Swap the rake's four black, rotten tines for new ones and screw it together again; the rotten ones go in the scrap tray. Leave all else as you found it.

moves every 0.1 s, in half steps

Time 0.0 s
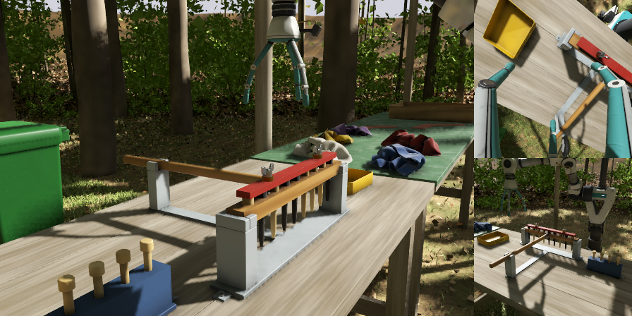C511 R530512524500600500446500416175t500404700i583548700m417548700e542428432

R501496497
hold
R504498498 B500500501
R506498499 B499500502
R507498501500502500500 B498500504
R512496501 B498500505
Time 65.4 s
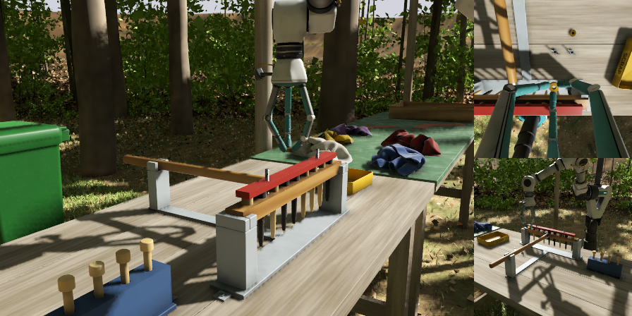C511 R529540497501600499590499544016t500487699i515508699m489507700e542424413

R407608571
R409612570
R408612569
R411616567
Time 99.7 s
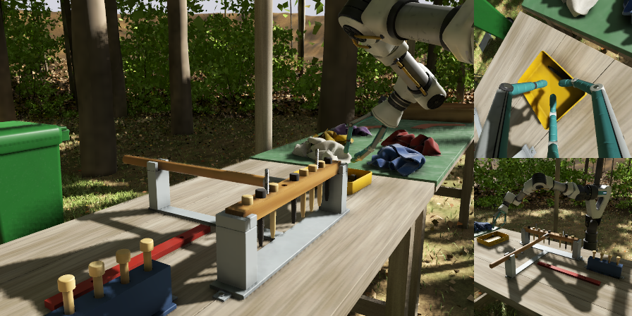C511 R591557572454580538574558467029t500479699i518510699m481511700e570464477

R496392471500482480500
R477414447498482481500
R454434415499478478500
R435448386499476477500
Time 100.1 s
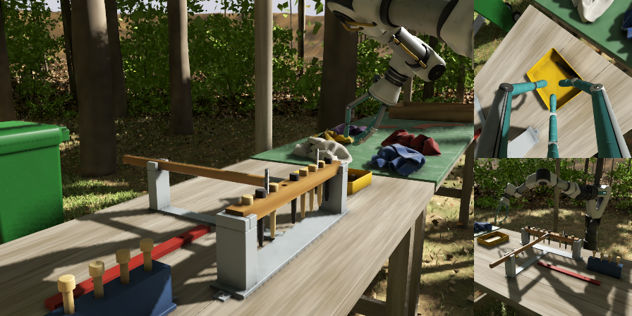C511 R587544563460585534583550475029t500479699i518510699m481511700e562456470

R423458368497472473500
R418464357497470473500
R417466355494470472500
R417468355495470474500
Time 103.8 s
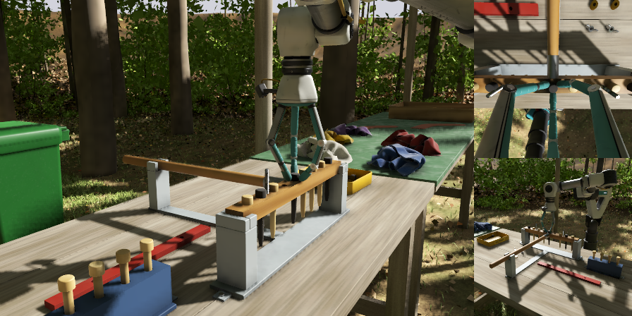C511 R530546461500600500590500544018t500485700i514508699m487508700e525455370

R503494501t500500499i501500500m504497500
R504476498t500504498i495497498m505497498
R504450498t500510496i488493495m512493495
R504410498t500513496i486492495m513493494
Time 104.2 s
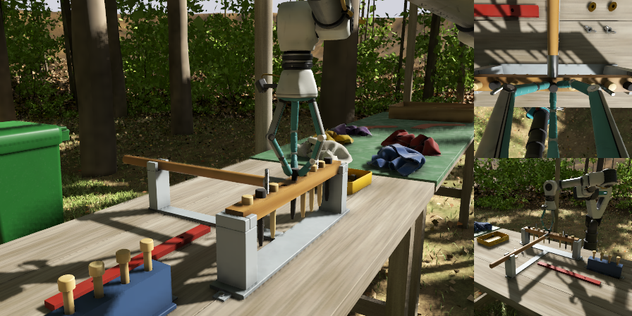C511 R530542461500600500590500544015t500486699i513507699m489507699e525454370

R504378498t500511497m512493495
R503356503500502500500i486492495m512492495
R508352508501504502500
R519366529504510505500t500511497i485492495m513492495
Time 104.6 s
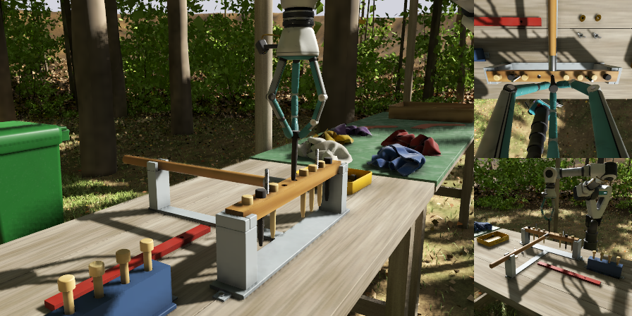C511 R530521462499600500590501543015t500487699i513507699m489507699e530445369

R534388553506518508500t500511496m514492494
R553418586510524513500i485491494
R566440615512530517500t500512496m514491494
R576464635512534519500i484491493
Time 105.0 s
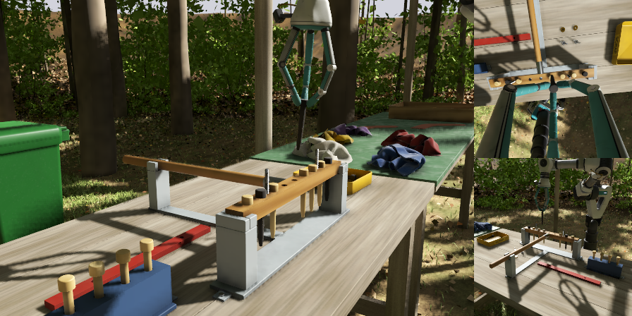C511 R536509473494600505594504533015t500487699i513508699m489507699e532437377

R580480644511534521500m515490493
R583498645511534521500t500513496i483490493m516490493
R584512647512534523500t500514495i482489492m518489492
R583524645510536524500
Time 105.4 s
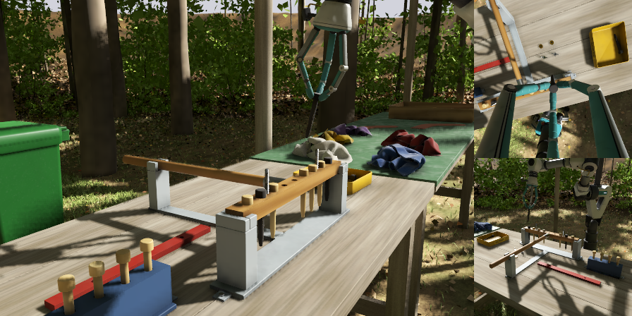C511 R547507496484598512598514516014t500487699i513507699m489507699e534431398

R582530643510534524500
R578540634510534522500
R575550627508532523500
R571560624508532523500
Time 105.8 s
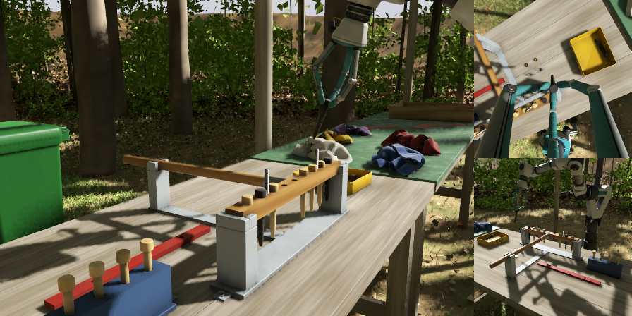C511 R558513519475595520597526499014t500487699i513507699m489507699e539430420

R572570626507532525500
R574576629506532528500
R574580629506532528500
R575580631506532528500
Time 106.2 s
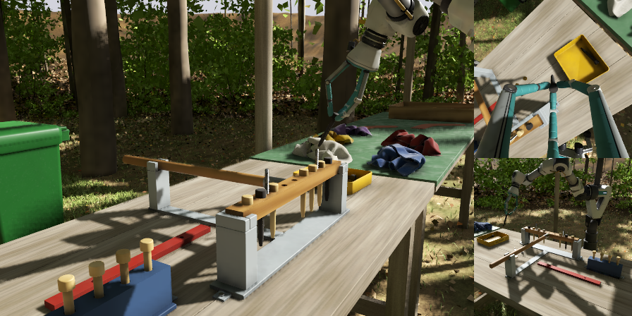C511 R570526542465589528589541482014t500487699i513507699m489507699e549433442

R574580629504532529500
R573582627505532531500
R570582620502530530500
R558578597502526525500e569590603
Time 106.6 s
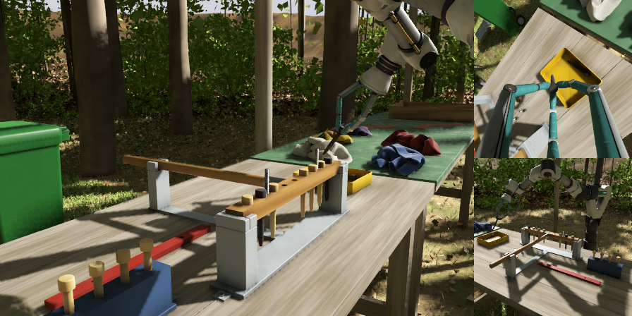C511 R580538563456583535578555469014t500487699i513507699m489507699e562443463

R541570569503520521500e544588577
R526548539e523568549
hold
R506506504502504504500
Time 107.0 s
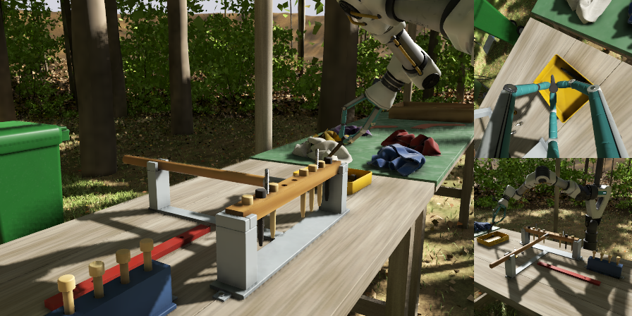C511 R584546570453579539571560464014t500487699i513507699m489507699e567453472

hold
hold
hold
Rt500513496i481489492m519490492
hold
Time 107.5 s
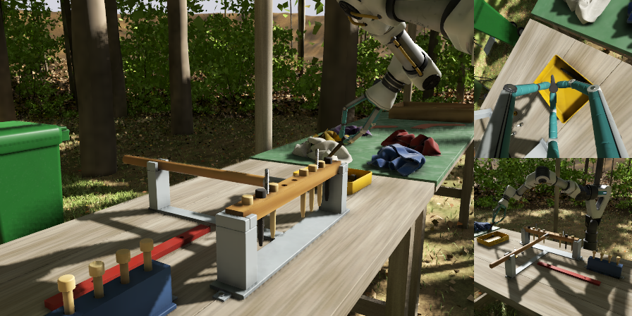C511 R584546570453579540571561463014t500487699i513507699m489507699e567453472

hold
hold
hold
R499518498500498500500
R497544499
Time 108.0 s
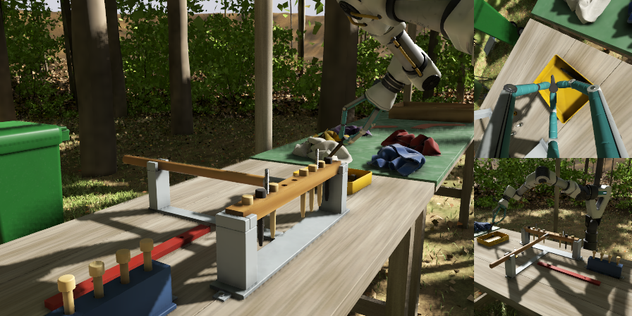C511 R584547570453579539571561464014t500487699i513507699m489507699e567453472

R496570500500496500500
R497584499500496500500
R501582497
R504572494
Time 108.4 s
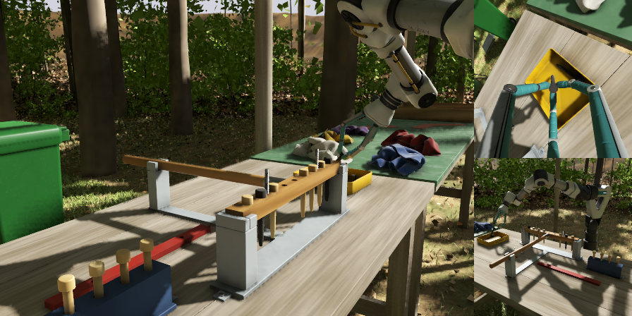C511 R583560570452579538571561465014t500487699i513507699m489507699e569458475

R506560493
R508552492
R506536493
hold
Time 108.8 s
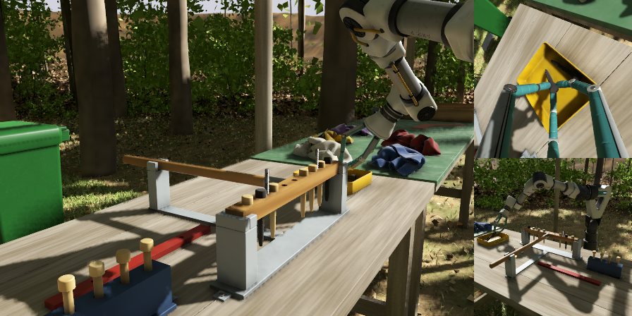C511 R584567570452579539571561465015t500488698i513507699m488508700e571462477

R503508497m520488490
hold
hold
hold
Rt500508497i485493494m515491493
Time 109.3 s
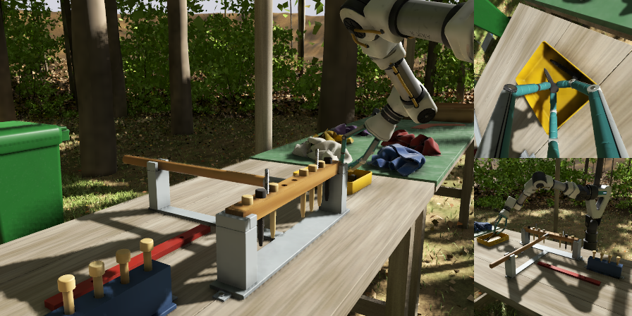C511 R584568569452579539571561465015t500488698i513507699m488508700e571462477

Rt500503499i495497498m505497498
Rt500499500i501500500m499500500
Rt500498500i501500500m499501500
Rt500498500i501501500m499501500
